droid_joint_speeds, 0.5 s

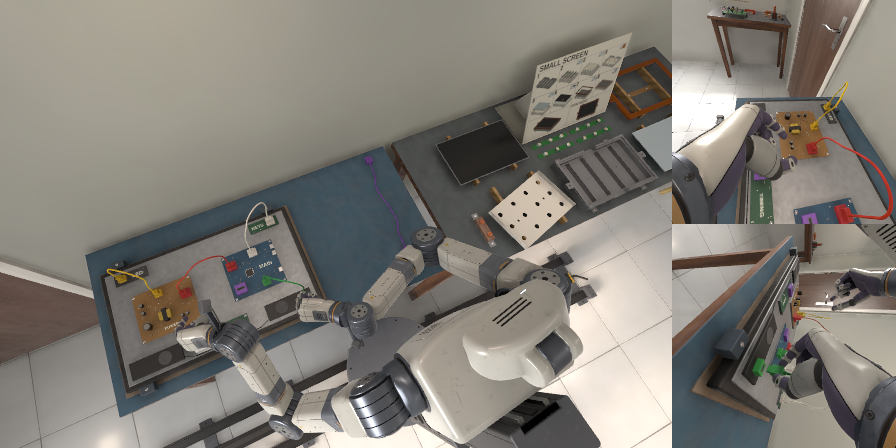R joints 49 -10 -90 105 -3 -82 8, 381 243 87, 74 -6 -67, 14 99 6, 4, tips 16 34 124, 16 60 125, 7 45 63, -10 43 56, -22 42 51. L joints 7 33 29 128 7 -103 89, 460 525 192, 67 -3 -74, 5 -100 8, 18, tips 15 -24 124, 15 -70 125, 6 -43 74, -10 -40 66, -21 -39 59. Torso joints 663. Base. Camera 198 294 1166, 29 -21 -93, -49 -87 4

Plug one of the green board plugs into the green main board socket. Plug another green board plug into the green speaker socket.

[-0.02, 0.03, -0.02, 0.00, -0.02, 0.06, 0.02, 1.00, 0.002, -0.003, 0.002, 0.000, 0.003, 0.002, 0.000, 0.000, 0.000, 0.000, 0.000, 0.002, -0.001, 0.000, 0.002, 0.00, 0.00, 0.00, 0.00, 0.00, 0.00, 0.00, 0.81, 0.000, 0.000, 0.000, 0.000, 0.000, 0.000, 0.000, 0.000, 0.000, 0.000, 0.000, 0.000, 0.000, 0.000, 0.000, 0.000, 0.000, 0.000, 0.000]
